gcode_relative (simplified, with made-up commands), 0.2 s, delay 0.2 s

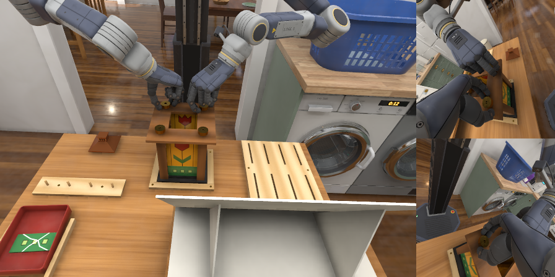R 392 -52 186, 0 0 -100, -64 77 0, 29, tips 15 25 124, 23 68 125, 6 69 125, -10 42 59, -22 40 53. L 393 58 187, 0 0 -100, -49 87 0, 31, tips 15 -24 124, 24 -70 125, 6 -70 125, -10 -41 64, -22 -40 59. Base. Camera 973 46 577, -74 4 -67, 0 100 6

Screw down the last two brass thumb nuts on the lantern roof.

T1 G91 G1 X0.0 Y0.0 Z0.0 A0.2 B0.1 C23.2 S20.0
T1 M100 (thumb) 0.1 1.0 -0.1
T1 M100 (index) 0.0 -1.3 -0.1
T2 G91 G1 X1.0 Y-0.1 Z0.7 A-0.2 B0.0 C23.3 S21.2
T2 M100 (thumb) 0.0 1.4 0.0
T2 M100 (index) 0.0 1.7 0.0
T2 M100 (middle) -0.1 1.9 0.1
